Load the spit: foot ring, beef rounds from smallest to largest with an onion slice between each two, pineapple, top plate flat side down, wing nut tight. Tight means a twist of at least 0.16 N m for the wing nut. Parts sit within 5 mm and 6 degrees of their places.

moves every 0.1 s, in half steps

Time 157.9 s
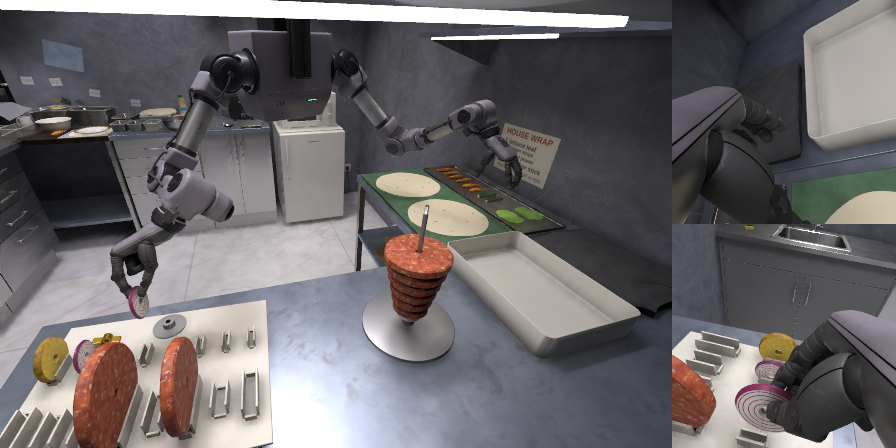C530 R407606368507589454401500486003t515538624i521556626m505556625r488541557l473539552e385587458 L633596493500600500437500578096t515512623i526395624m505394625r484394622l460398603e563584560

R602462510498496462500
R602460510500494463500r500501499l500501499
R602462513501492461500
R598464512503490462500
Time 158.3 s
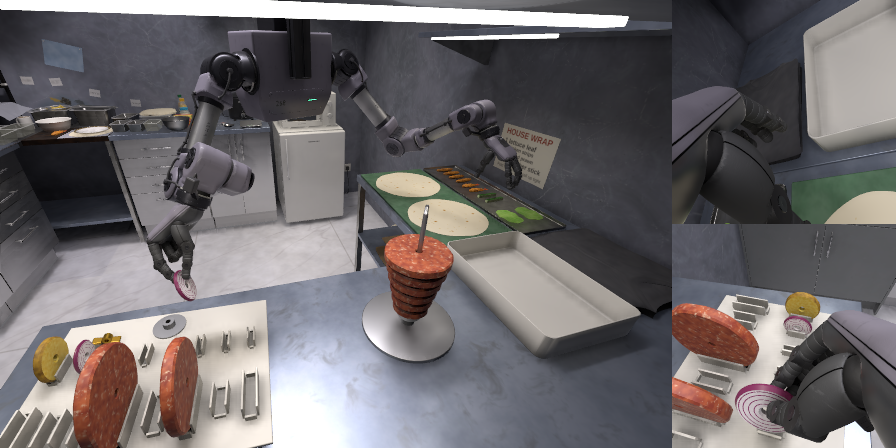C530 R429597370532583454405527483003t515538624i521556626m505556625r488543556l472540551e396590456 L633596493500600500437500578096t515512623i526395624m505394625r484394622l460398603e563584560

R596466511502488464500
R597464510502486464500
R601464512506484462500
R596466511507484463500
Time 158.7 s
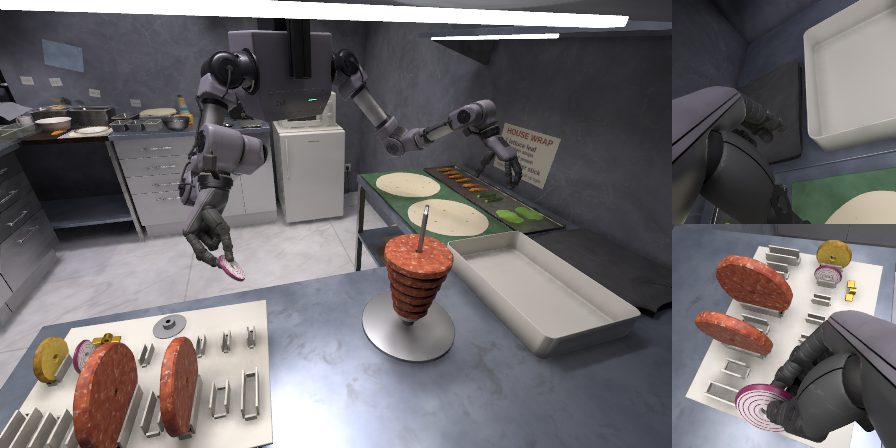C530 R451590373557572460418551475003t515538624i521556626m505556625r488543556l472540551e407591453 L633596493500600500437500578096t515512623i526395624m505394625r484394622l460398603e563584560

R597464510509486464500
R602464510510486466500
R603464511512484467500
R604464510515484466500
